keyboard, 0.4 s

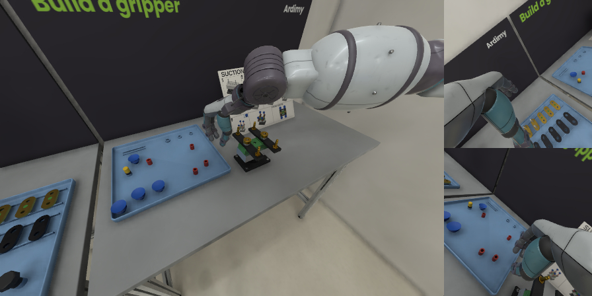R -13 311 399, -2 100 3, -67 -4 74, 23, tips 21 36 153, 33 80 155, 9 79 154. L -618 85 112, 0 100 0, 26 0 -97, 119, tips 21 14 152, 30 -130 154, 6 -130 154. Base. Head -15 42. Camera 441, 0 67 75, 100 0 0

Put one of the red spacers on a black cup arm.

R> a35 f47 s8 q7
